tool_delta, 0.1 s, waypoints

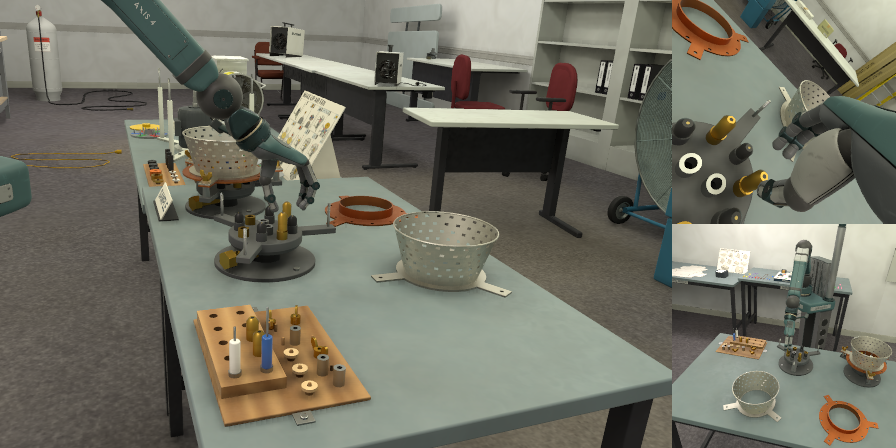R -73 331 1074, 8 100 0, 92 -7 37, 37, tips 15 20 124, 24 72 125, 6 72 125. Base. Camera 459, 2 32 95, 100 -5 0

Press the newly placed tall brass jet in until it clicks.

R497514498498502504499t500501500i500501500m500501500 B500500500
